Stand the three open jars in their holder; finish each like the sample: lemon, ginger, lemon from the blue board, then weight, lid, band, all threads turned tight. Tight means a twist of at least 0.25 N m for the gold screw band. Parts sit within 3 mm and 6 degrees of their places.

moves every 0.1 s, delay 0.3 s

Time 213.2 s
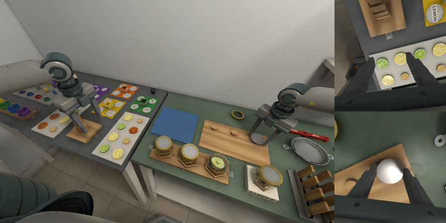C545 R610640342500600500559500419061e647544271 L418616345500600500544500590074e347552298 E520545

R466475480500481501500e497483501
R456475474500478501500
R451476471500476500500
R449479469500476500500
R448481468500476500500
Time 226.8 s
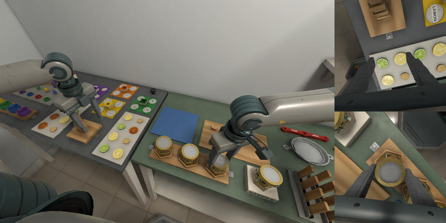C545 R550628308500600500402500480068e630537291 L418616345500600500544500590074e348552298 E520545

R500500499500574500500
R500500499500574500500e500501500
R500500499500570500500
R500500499500551500500
hold
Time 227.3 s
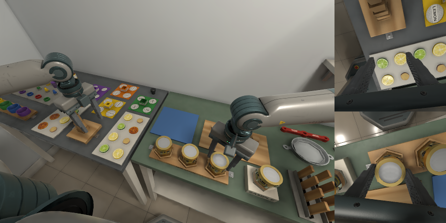C545 R550628308500600500434500575068e630538290 L418616345500600500544500590074e348552298 E520545

R501500499500511500500
hold
hold
hold
R500500499500500500511
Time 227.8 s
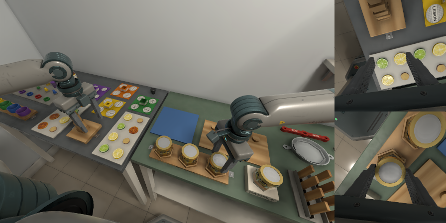C545 R550628308500600500483500598068e630538290 L418616345500600500544500590074e348552298 E520545

R500500499500497500500
R500500499500477500500
R501499498500455500500e500497500
R501499498500437500500
R501499498500429500500
R501499499500427501500e499498500
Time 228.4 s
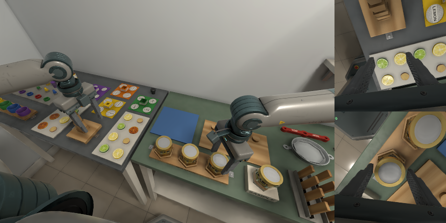C545 R550628308500600500477500597079e630539290 L418616345500600500544500590074e348552298 E520545

R501499499500426501500
R501499499501426501500
R500499499501426500500e499499501
R500499499501426500500
R500499499500426500500e499497501
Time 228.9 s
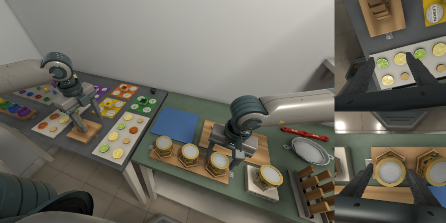C545 R550628308500600499407500538079e630538290 L418616345500600500544500590074e348552298 E520545

R501500499500426500500
R501500499500426500500e500497500
R501499499500426500500
R501499499500426500500e499496500
R501499498500426500500
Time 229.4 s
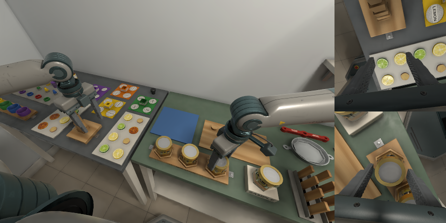C545 R550628308500600500421500439079e630537290 L418616345500600500544500590074e348552298 E520545

R501500498500426500500
R501499498500426500500e499498500
R501500499500426500500
R500499499500426500500
R500500499500430500500e498497501
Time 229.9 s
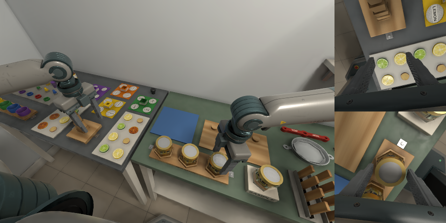C545 R550628308500600500513500401079e630536290 L418616345500600500544500590074e348552298 E520545

R500499499500449500500
hold
R501499499500489500500
hold
hold
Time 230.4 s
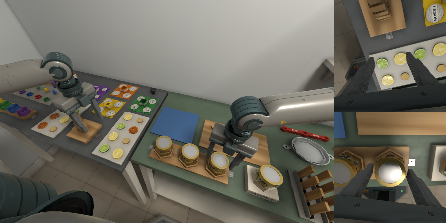C545 R550628308500600500590500456079e629535290 L418616345500600500544500590074e348552298 E520545

R500499499500500500480
hold
hold
hold
R501499498500504500500
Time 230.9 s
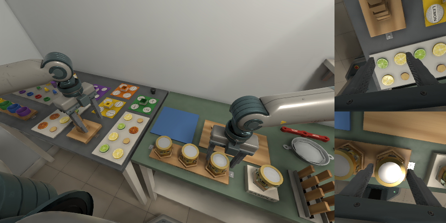C545 R551628308500600500594500465079e629535290 L418616345500600500544500590074e348552298 E520545

R501499498500521500500
R501500498500541500500
R501500498500556500500
R501500498500563500500e501502500
R501500499500565500500
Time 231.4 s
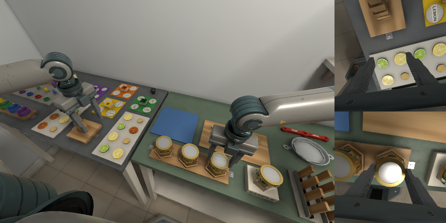C545 R550628308500600500591500460068e629535290 L418616345500600500544500590074e348552298 E520545

R501500499500566500500
R500500499500566500500e499502501
R500500499500566500500
R500500499500566500500
R500500499500566500500e501502500
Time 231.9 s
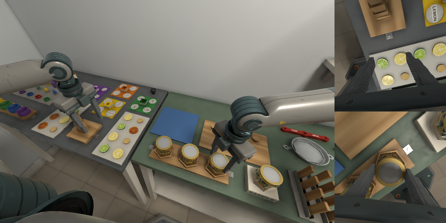C545 R551628308500600500530500405068e630536290 L418616345500600500544500590074e348552298 E520545

R501500499500566500500
R501500499500566500500
R501500499500566500500e500502500
R501500499500564500500
R501500499500556499500
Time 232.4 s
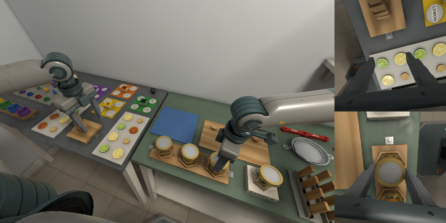C545 R550629308500600500441500419068e630537290 L418616345500600500544500590074e348552298 E520545

R501500499500545499500
R501500499500535499500
R501500499500528500500
R501499499501519500500
hold
